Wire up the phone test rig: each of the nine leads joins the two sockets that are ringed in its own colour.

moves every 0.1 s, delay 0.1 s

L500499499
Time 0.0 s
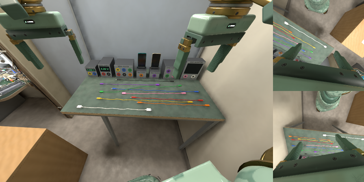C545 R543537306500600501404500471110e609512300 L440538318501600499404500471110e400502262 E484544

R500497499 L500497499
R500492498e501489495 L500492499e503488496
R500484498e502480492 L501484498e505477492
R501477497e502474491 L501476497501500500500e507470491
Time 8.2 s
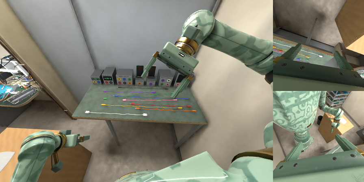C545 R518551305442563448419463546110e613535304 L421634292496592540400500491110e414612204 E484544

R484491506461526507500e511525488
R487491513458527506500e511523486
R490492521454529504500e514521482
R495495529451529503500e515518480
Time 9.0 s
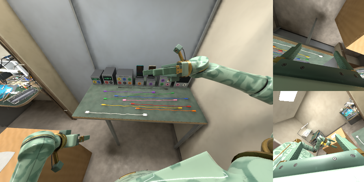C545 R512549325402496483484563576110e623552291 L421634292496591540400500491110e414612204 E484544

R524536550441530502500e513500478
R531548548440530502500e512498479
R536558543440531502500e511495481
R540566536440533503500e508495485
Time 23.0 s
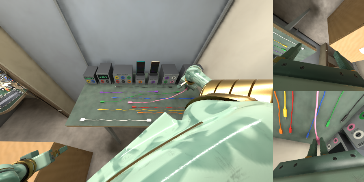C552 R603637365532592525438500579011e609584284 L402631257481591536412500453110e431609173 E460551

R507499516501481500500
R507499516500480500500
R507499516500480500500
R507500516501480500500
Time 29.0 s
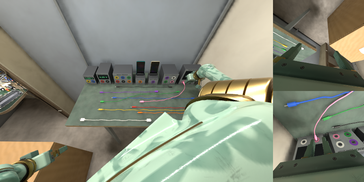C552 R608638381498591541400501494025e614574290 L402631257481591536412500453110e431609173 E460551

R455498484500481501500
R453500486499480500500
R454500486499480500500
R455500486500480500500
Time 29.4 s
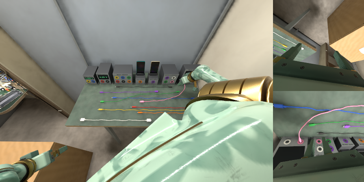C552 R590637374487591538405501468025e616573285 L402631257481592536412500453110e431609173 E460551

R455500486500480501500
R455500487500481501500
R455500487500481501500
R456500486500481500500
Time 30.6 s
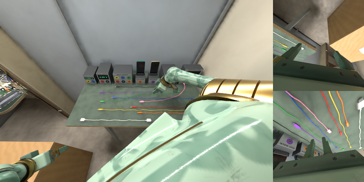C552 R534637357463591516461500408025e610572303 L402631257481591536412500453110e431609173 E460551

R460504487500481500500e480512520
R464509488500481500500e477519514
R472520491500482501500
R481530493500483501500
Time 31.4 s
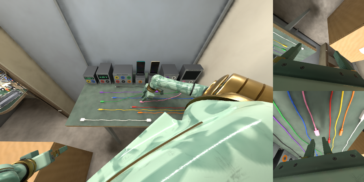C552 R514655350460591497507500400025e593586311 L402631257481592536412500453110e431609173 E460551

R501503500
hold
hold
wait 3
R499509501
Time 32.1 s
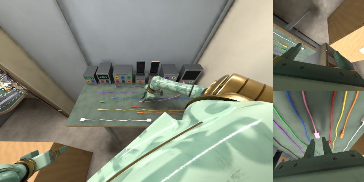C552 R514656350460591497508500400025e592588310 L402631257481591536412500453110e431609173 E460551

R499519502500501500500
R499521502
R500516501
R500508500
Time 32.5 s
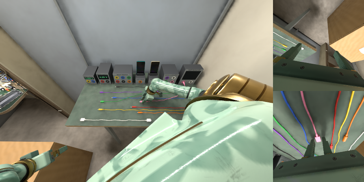C552 R514662351460591497507499400025e589591309 L402631257481592536412500453110e431609173 E460551

R500502500
R500502500500500500497
hold
R500502500500500500475
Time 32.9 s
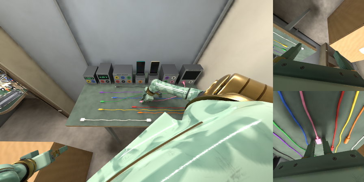C552 R514664351459591497507500400025e589591309 L402631257481591536412500453110e431609174 E460551

hold
hold
hold
R500496501501501500500
R500484501500504500500
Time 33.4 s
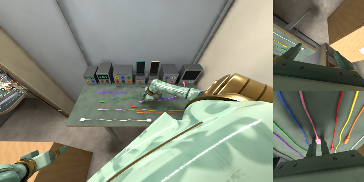C552 R514664351459591497507500400016e589591309 L402631257481591536412500453110e431609174 E460551

R500468501500507500500e513487503
R501456500500509500500e516481505
R505453502500512500500e519477506
R512456506499515500500e522473505
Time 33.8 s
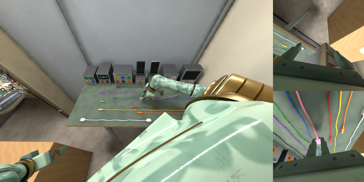C552 R514650352460591502495501400016e593587310 L402631257481591536412500453110e431609173 E460551

R520467510499517500500
R526477513500519500500
R530488514500520500500
R533495516500520500500e516488488
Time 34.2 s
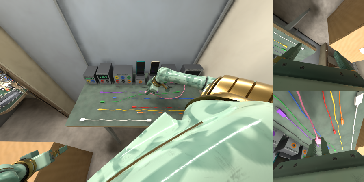C552 R523637356461591512470500405016e603575311 L402631257481591536412500453110e431609173 E460551

R535498518500519500500e514493485
R535500517500519500500e512497484
R536500517500519500500
R536501517500520500500
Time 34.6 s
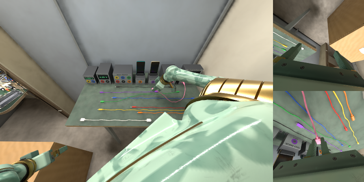C552 R538637363466591522445500417016e609571305 L402631257481592536412500453110e431609173 E460551

R536500517500520500500
R536500517500520500500
R536500517500519499500
R536500517500519499500
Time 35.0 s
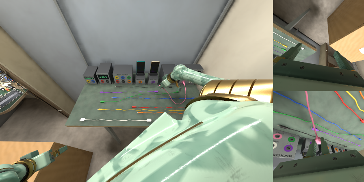C552 R553637371473591531423499436016e612571300 L402631257481591536412500453110e431609173 E460551

R536500517500519500500
R537500517500520500500
R537500516501520499500e499506494
R536500516501520499500
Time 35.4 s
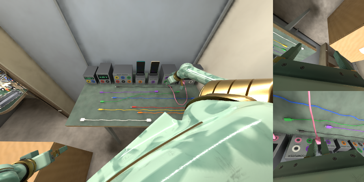C552 R569637378483591537408499460016e613572297 L402631257481591536412500453110e431609173 E460551

R534505517500519500500
R533513517500519500500
R526522516500517500500
R516531513500514499500
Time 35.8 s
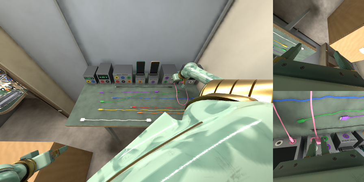C552 R583641385494591540401499487016e611574297 L402631257481591536412500453110e431609173 E460551

R507534512501510499500
R503532511501507499500
R500523510500504500500
R499511508
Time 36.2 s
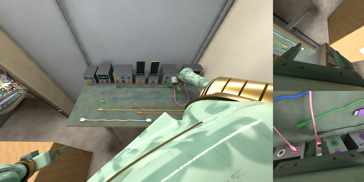C552 R586654389500591540400500501016e605581301 L402631257481592536412500453110e431609173 E460551

R500502505
hold
hold
hold
hold
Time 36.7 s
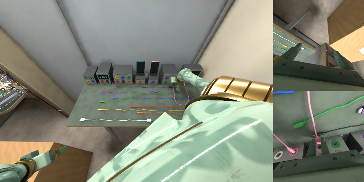C552 R586656391500592540400500501016e603582303 L402631257481591536412500453110e431609173 E460551

hold
R500497502501501500500
R501496504502501500500
R501496505
R501497505501500500500
R501498506501501500500
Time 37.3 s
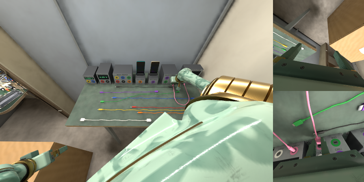C552 R586655393501591542400500502016e602582303 L402631257481591536412500453110e431609173 E460551

R501499506
R500500506
R500499505
hold
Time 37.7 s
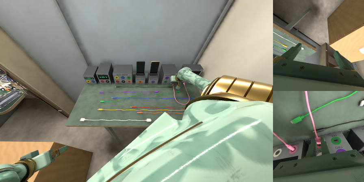C552 R586655395501591542400500503016e601582305 L402631257481591536412500453110e431609173 E460551

hold
R500499507
R501499511
R501499510
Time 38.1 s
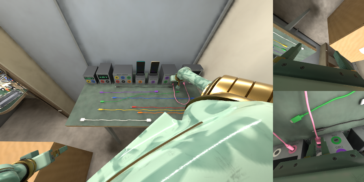C552 R586655396501591542400500503016e600582306 L402631257481591536412500453110e431609174 E460551

hold
hold
hold
R500499502
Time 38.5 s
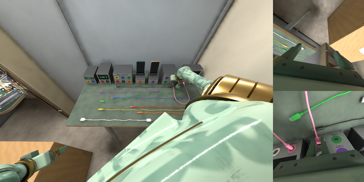C551 R587655397501591541400500502016e600582308 L402631257481591536412500453110e431609174 E460551

R500499498
R500499497
hold
hold
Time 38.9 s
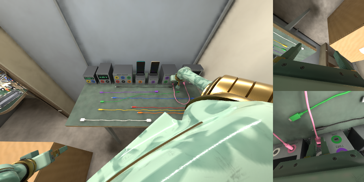C552 R587655396501590543400500503016e600582306 L402631256481592535412500453110e431609173 E460551

R500498498500500500514
hold
hold
hold
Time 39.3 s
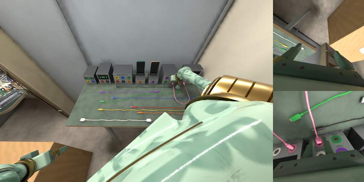C552 R587654396501590543400500503030e601582306 L402631257481591536412500453110e431609173 E460551

R499499499
R499492496
R499483491
R499475483
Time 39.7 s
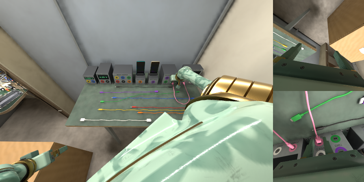C552 R587652395501590543400500503030e602582305 L402632257481592536412500453110e431609173 E460551

R499470477499498500500
R497472475499494499500
R495477475500490497500
R493486481500486497500
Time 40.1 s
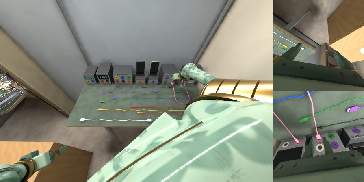C552 R586641386500590543400501498030e610575298 L402631257481591536412500453110e431609173 E460551

R493492488500483496497
R493496494500482496500
R493498496500482496500
R493499497501482496500
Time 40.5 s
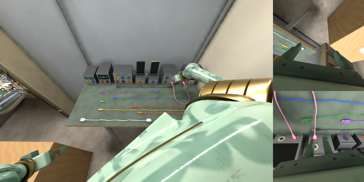C552 R583637381495590542404507474027e614572294 L402632257481591536412500453110e431609173 E460551

R493499497502482496500
R493499498502482496500
R493499498502482496497
R493500498502482496500
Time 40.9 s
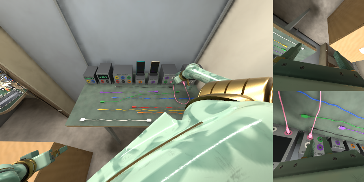C552 R580637381489590542415513450027e615570294 L402631257481591536412500453110e431609173 E460551

R493500499503482496500
R493500499503482497500
R493500499503482497500
R493500499503482497500
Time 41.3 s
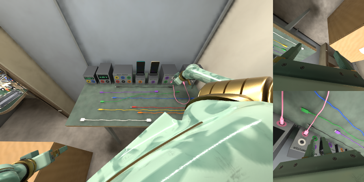C552 R577637380483589542431520430024e615569294 L402631257481591536412500453110e431609173 E460551

R493500498503482497497
R492500498504481497500
R492499499504482498500
R494500499503485498500
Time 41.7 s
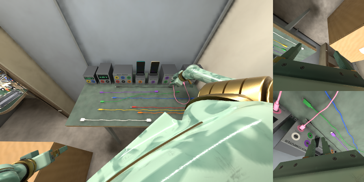C552 R574637379476588541454526415021e616567295 L402631257481591536412500453110e431609173 E460551

R496500499503489499500
R497500499502493499500
hold
hold
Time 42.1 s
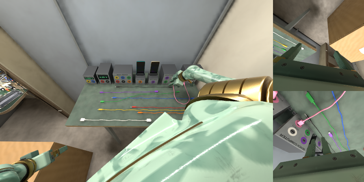C552 R572637379472587540466530411021e616567295 L402631257481591536412500453110e431609173 E460551

R500499500
hold
B503504504
B508510510
B515517518
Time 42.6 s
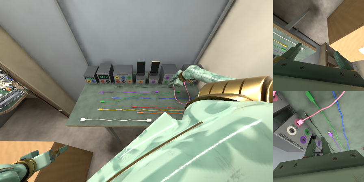C552 R572638379471587540466530411021e616567295 L402631257481591536412500453110e430609174 E460551

B520523525
B525529532
B528534536
B531538540
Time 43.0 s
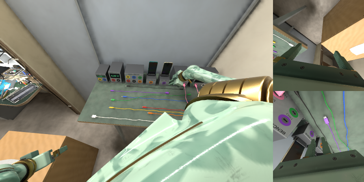C552 R572637379471587540466530411021e619567293 L402631257481591536412500453110e432609174 E460551

B533540542
B534541543
B533541543
B532540542
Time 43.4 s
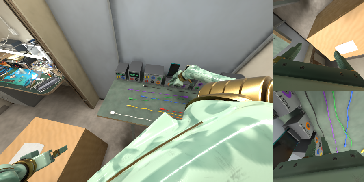C552 R572637379472587540466530411021e620567293 L402631256481592536412500453110e433609174 E460551

B530536539
B526531533
B522526528
B516520521
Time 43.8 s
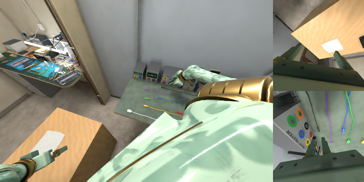C552 R572637379472587540466530411021e619567294 L402632257481592536412500453110e432609174 E460551

B511513514
hold
hold
hold
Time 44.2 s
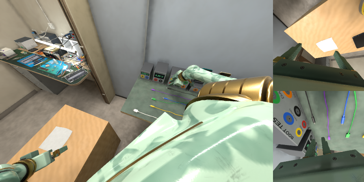C552 R573637379472587540466530411021e616567295 L402632257481592536412500453110e431609173 E460551

hold
hold
hold
hold
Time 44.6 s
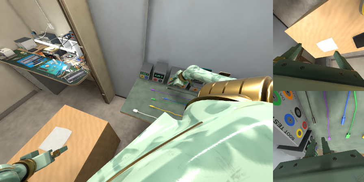C552 R572637379472587540466530411021e616567295 L402632257481592536412500453110e431609173 E460551

hold
R503508503
R506517506
R510526509
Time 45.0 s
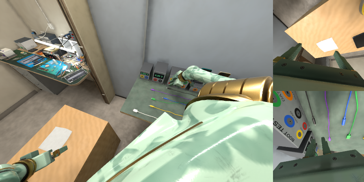C552 R573640380472587540466530411021e615568296 L402632257481591536412500453110e431609174 E460551

R512530511
R512529511
R510525509500501500500
R506516505
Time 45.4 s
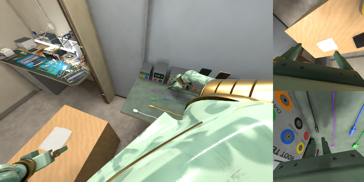C552 R577652384471587539466529410021e611573299 L402631257481591536412500453110e431609173 E460551

R503508502
R501502501
hold
hold
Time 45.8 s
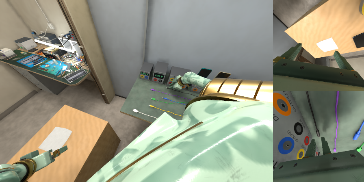C552 R578655385471587539466529411021e609576301 L402631257481591536412500453110e431609173 E460551

hold
hold
R502510501
R503519503
R502521504
